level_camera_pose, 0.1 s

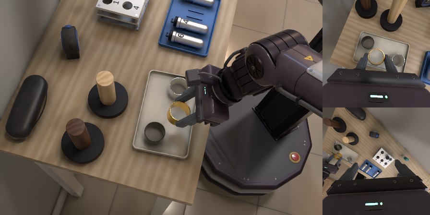R -106 415 533, 0 100 0, -50 0 87, 110. L 95 681 283, -50 87 -1, 0 1 100, 47. Camera 756, 7 92 39, 100 -7 0
R473604383500600500450500587110 L524670321450587499500501600047

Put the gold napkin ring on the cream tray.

L524674321456590500500501600038
